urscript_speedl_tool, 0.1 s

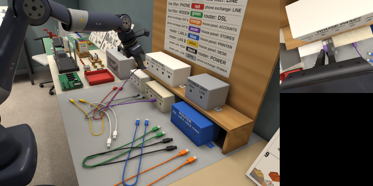R 8 326 877, 39 90 19, 44 0 -90, 13. Base. Camera 486, 0 48 88, 100 -1 0

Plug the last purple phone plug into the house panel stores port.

speedl(in_tool([0.013, 0.003, 0.006, 0.00, 0.00, 0.00]), a=5)
rq_move(255)
set_base([0.000, 0.000, 0.00])
